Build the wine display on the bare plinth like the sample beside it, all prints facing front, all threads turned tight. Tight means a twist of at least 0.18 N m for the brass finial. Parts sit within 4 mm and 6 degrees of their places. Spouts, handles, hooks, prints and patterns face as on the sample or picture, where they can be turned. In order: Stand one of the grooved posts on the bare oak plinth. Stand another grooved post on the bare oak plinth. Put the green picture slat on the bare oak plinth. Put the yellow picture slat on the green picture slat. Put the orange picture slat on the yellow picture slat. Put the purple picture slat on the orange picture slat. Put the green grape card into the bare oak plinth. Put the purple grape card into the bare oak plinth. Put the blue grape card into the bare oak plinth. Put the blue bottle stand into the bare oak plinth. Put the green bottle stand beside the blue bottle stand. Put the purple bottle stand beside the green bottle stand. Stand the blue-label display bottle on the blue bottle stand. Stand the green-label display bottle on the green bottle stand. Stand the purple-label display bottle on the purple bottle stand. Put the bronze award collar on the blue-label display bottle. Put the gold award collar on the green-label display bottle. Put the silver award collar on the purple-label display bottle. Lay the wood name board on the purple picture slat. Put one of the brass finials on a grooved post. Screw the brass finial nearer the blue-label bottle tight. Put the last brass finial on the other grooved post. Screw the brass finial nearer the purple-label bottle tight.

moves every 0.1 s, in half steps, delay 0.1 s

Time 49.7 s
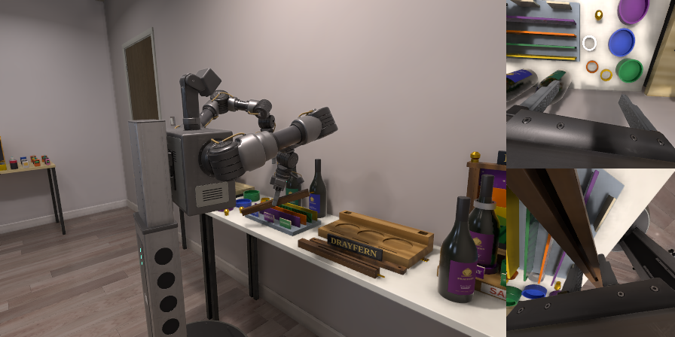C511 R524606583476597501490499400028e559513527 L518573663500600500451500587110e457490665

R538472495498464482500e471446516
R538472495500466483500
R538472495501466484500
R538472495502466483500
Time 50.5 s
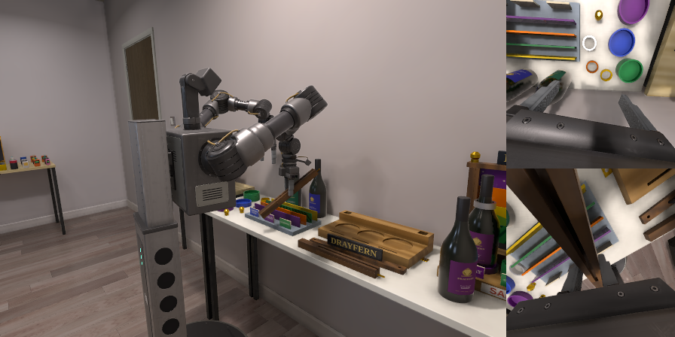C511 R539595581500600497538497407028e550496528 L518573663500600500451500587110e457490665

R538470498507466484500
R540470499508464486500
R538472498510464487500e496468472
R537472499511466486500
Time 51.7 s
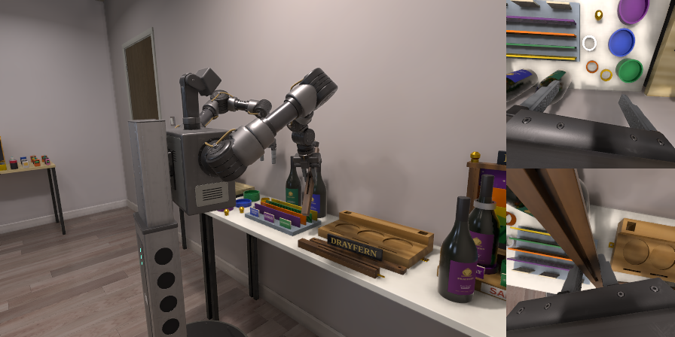C511 R565580581518593532592495462028e555486505 L518573663500600500451500587110e457490665

R541486500517464494500e522512441
R540486499515464495500
R538484500517464497500
R538486500517464497500e535544437
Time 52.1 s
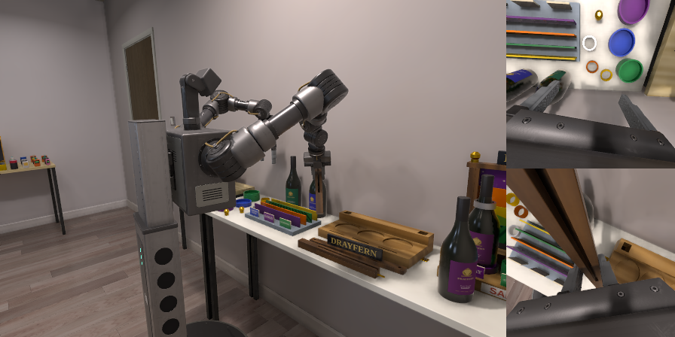C511 R572578581512589545598495483028e560489493 L518573663500600500451500587110e457490665

R540486499518464498500e534548441
R540486499517464500500e526540450
R537484499517464500500
R534484499517464500500
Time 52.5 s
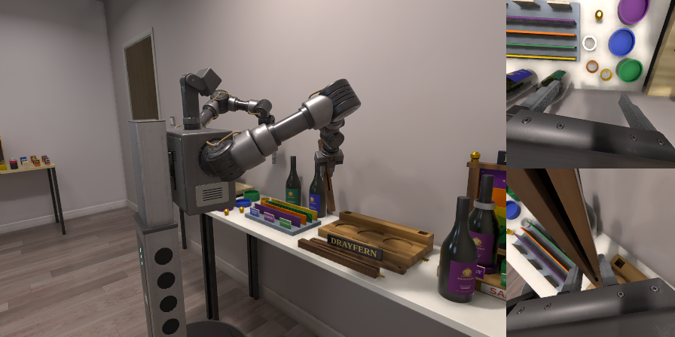C511 R580575581499582557599495509028e566498482 L518573662500600500451500587110e457490665

R535484498517464502500
R535484498516464504500
R537484496516464504500
R535484498517464505500
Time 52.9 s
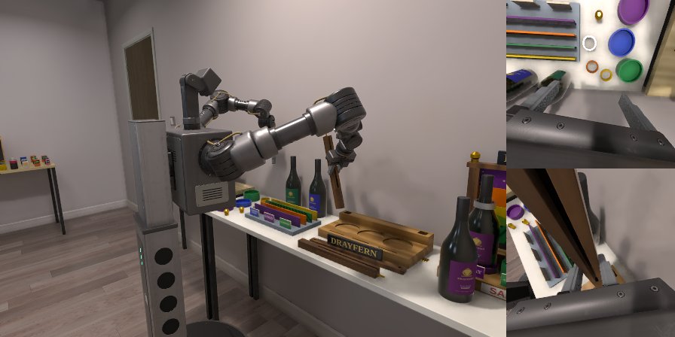C511 R588572580482575564594494534028e568504480 L518573662500600500451500587110e457490665

R534484496517464505500
R534486496516464507500
R531492496513468507500
R527500498512472508500
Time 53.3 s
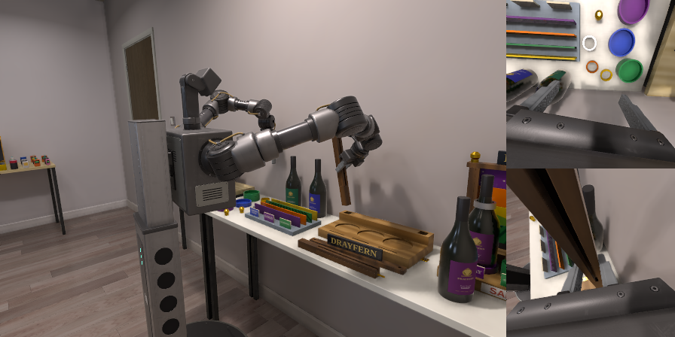C511 R596569579460566564582493557028e570511485 L518573663500600500451500587110e457490665

R517516497509480505500
R508532497504488504500
R501534499
R500528500
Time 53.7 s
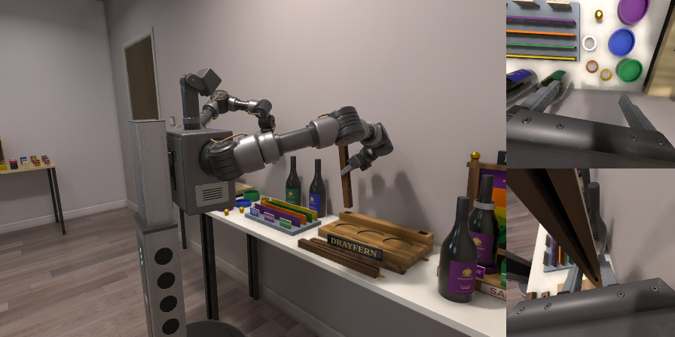C511 R597575579454563563577493564028e572517490 L518573663500600500451500587110e457490665

R500514500
hold
hold
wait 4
R501506501
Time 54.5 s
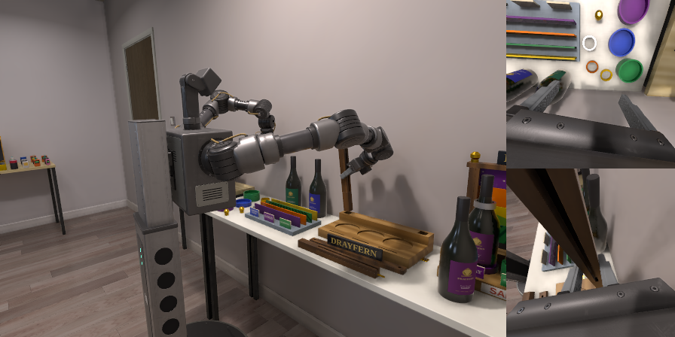C511 R597577579454563563577493563028e572519491 L518573663500600500451500587110e457490665

R503514500
R503516500
R501512501
R496506502
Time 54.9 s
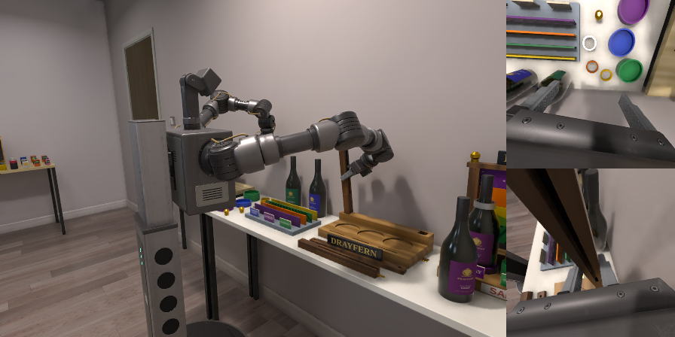C511 R598579579454562563577493563028e572520491 L518573663500600500451500587110e457490665

R492504500
R489504500
R492504500
R503502500500498506500
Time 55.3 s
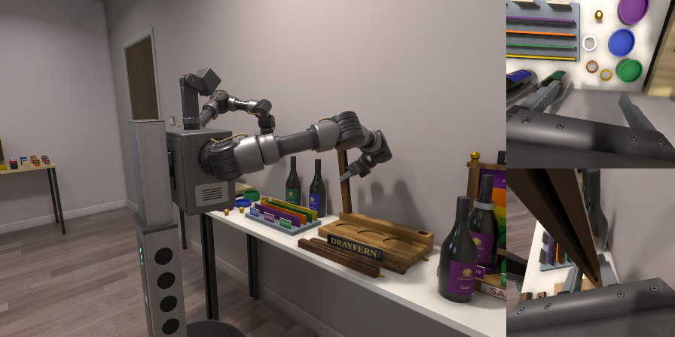C511 R597580579455563563577493563028e572520490 L518573663500600500451500587110e457490665

R510504498502498513500
R517506500502500516500
R517512500502500516500
R513526501
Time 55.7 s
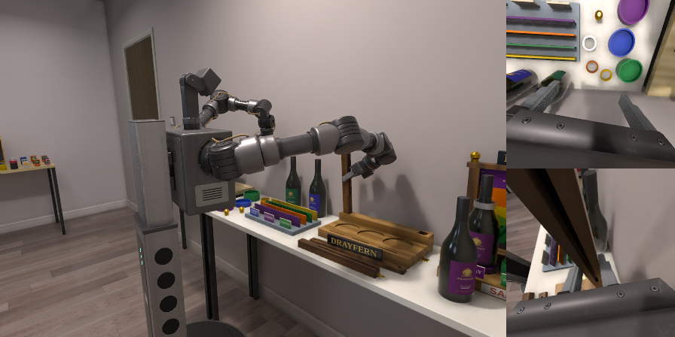C511 R600580578449558563577498564028e573526494 L518573662500600500451500587110e457490665

R507536501
R504534501
hold
hold
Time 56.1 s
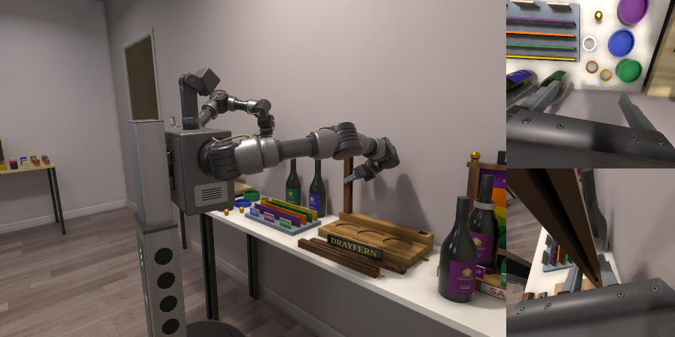C511 R601583578448557564577499564028e573529496 L517573662500600500451500587110e457490665

hold
R500526503
R501534501
R501548501
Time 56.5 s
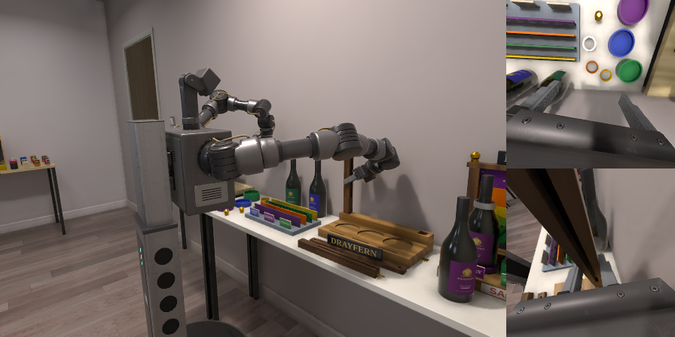C511 R600584578448557564577499564028e573530496 L517572662500600500451500587110e457490665

R503560503497502500500
R503566503
R501566501
R501556501
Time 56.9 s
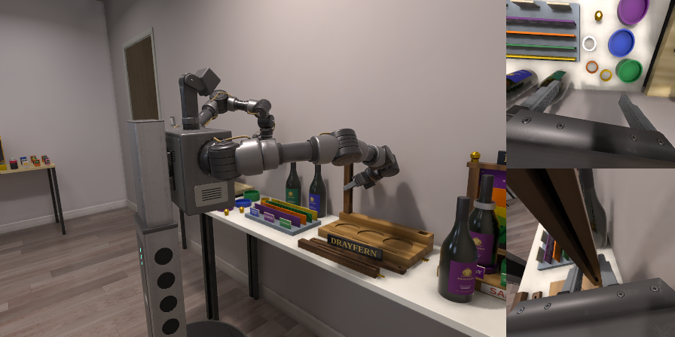C511 R601592578448556564577499564028e573535497 L517573662500600500451500587110e457490665

R501544501
R501534501
R501532501
R501518501
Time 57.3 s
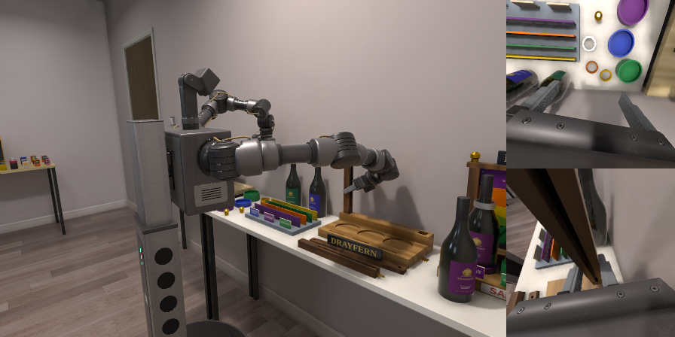C511 R601594578448557564577499564028e573537498 L517572662500600500451500587110e457490665

R501506501
R501502501
hold
hold
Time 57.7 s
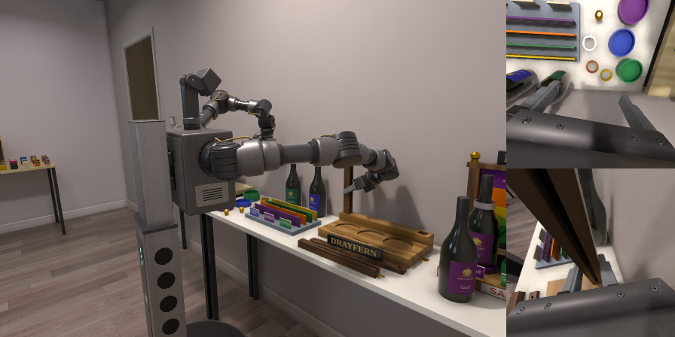C511 R601594578448557564577500564028e573536497 L518573663500600500451500587110e457490665

hold
R500502500499500499512 L488512489499502504460
L472526477495506509460
L454544462491510516460
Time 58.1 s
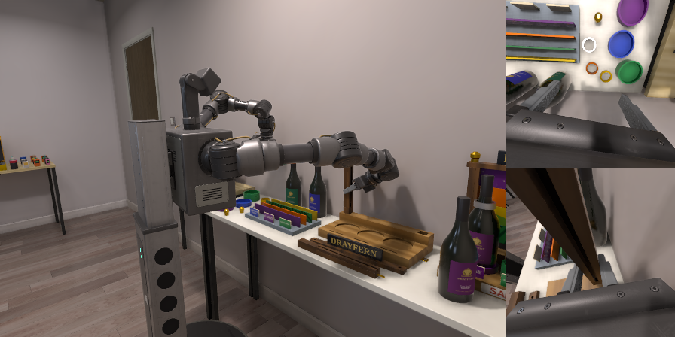C511 R601594578448557564577500563040e573536497 L514576659496600498454500589099e457491666

R503498500 L441554449489512520460
R510488490500500500500 L432562441489514523460
R516482477 L432562441489514523470e516526507
R519478457497500497500 L432562441489514526500
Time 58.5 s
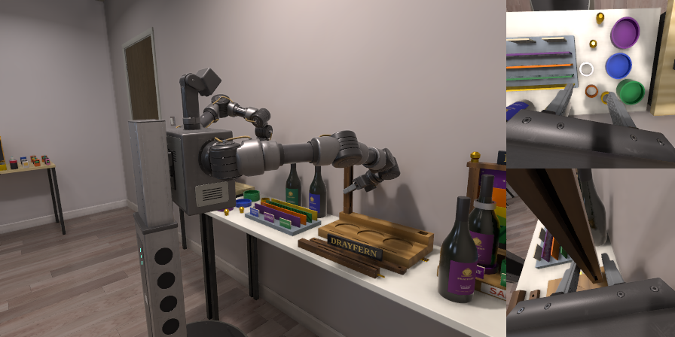C511 R603592576448557564577500563040e573535497 L502587649481598492462500592048e458496669

R513480440493500493500 L435558444491514524500
R488500425484502488500 L446548455492510520500
R461526419477504481500 L462532470493508513500
R444538411473506480500e490432411 L480516484
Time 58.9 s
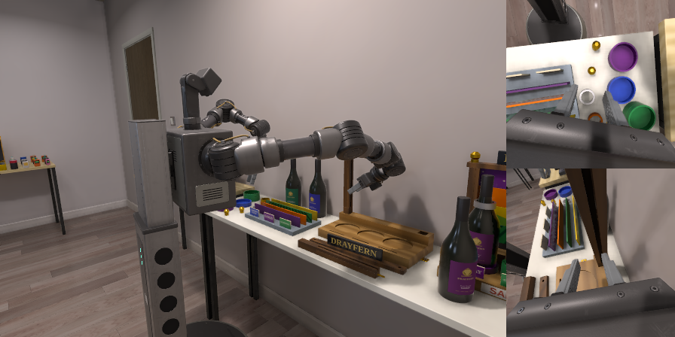C511 R599594560456570557579500562040e573522484 L490598640466593489470500595047e463503669

R441540408471504478500e489456415
R440540410471502478500e489478418
R442540412471504478500e489492424
R444540411470504480500e490506427
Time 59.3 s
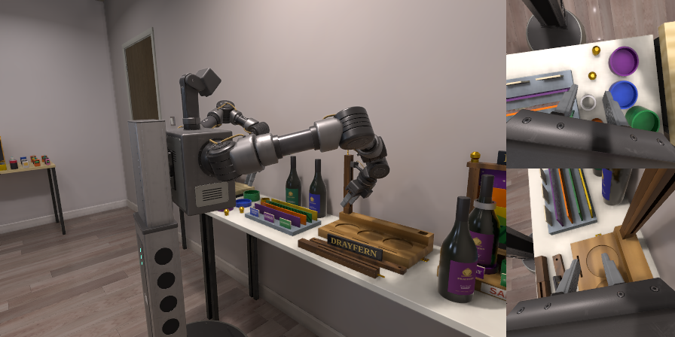C511 R587602541470586542581499559040e571517466 L490598639466593489470500595047e463503669

R445538412470504480500e490514435
R453530428474502484500e492512454
R468522450483502489500e494502472
R482512475491500495500
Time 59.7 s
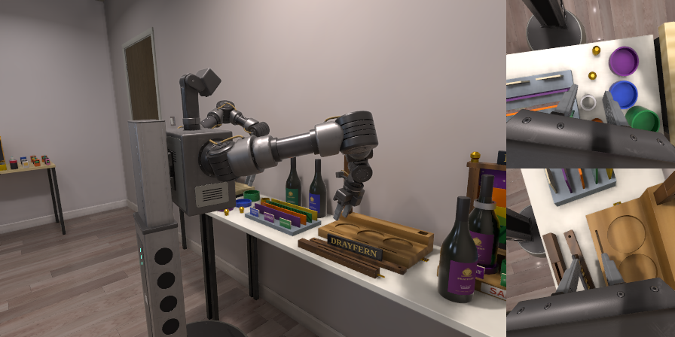C511 R578608528481594529582499557040e569518455 L490598639466593489470500595047e463503669

hold
hold
hold
hold
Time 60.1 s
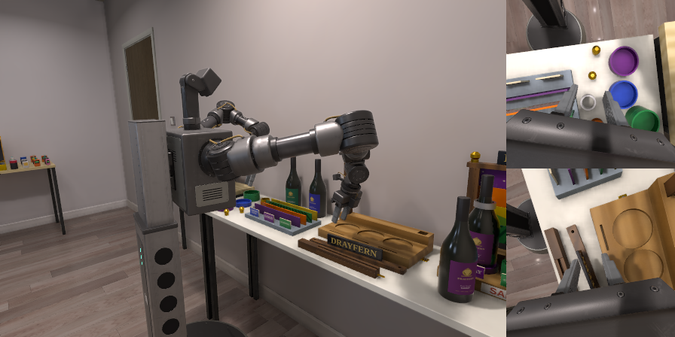C511 R578608528481594528582500557040e568518454 L490598639466593489470500595047e463503669

B499500499
R500500500 B495500493
B487500481
R498498496 B476501466
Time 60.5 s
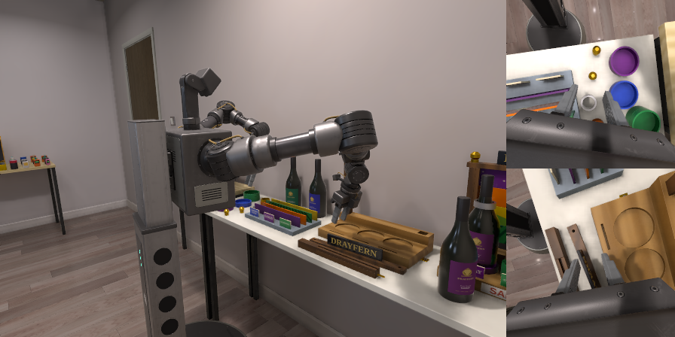C511 R576608525481594528583500556040e565518451 L490598638466593489471501596047e463503668

B466502451
L496496493 B458503438
R496498493 L498496493 B452503432
B447504426
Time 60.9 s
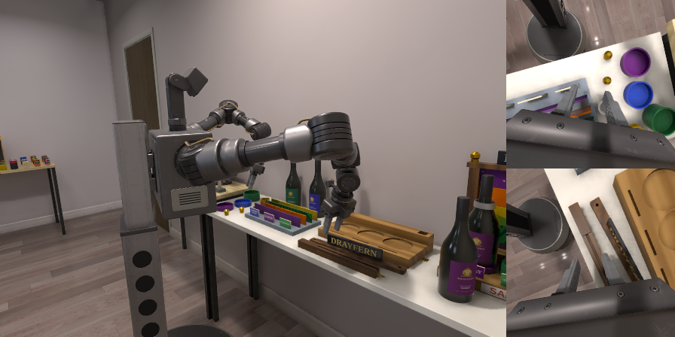C511 R555608489486594532592500540040e536518424 L491598616464593496489500599047e470503654

B444505421
B443505420
R499498499500502500500 B444505425
B446504428
